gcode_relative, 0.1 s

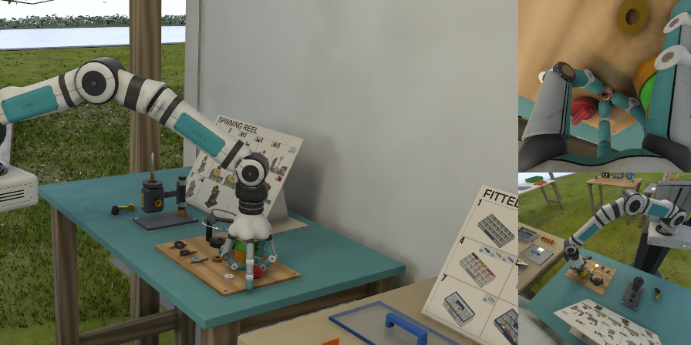R 446 -570 0, 0 0 -100, 88 -47 0, 19, tips 0 -17 132, 106 -34 135, 10 14 132, -10 14 132, -103 -33 137. Camera -684 -1595 655, 72 64 -26, 67 -74 4

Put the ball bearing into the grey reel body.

G91 G1 X-0.2 Y0.3 Z10.9 A0.0 B0.0 C0.0 S15.2
M100 (little) 2.5 1.0 1.4
